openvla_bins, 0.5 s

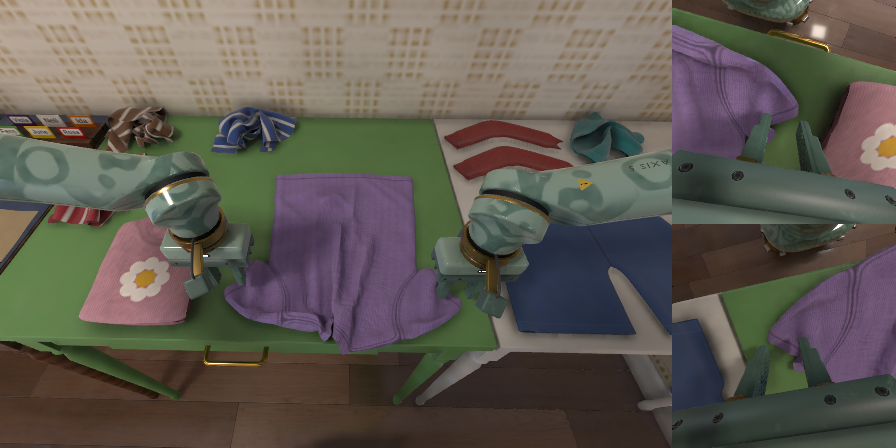R 198 110 513, 0 62 79, -100 0 0, 36. L -180 88 521, 0 61 79, -100 0 0, 32. Base. Head 0 52. Camera 1322, 0 -61 -79

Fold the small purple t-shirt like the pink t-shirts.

127 129 130 128 128 128 83 128 130 129 128 128 128 73 128 128 128 128 128
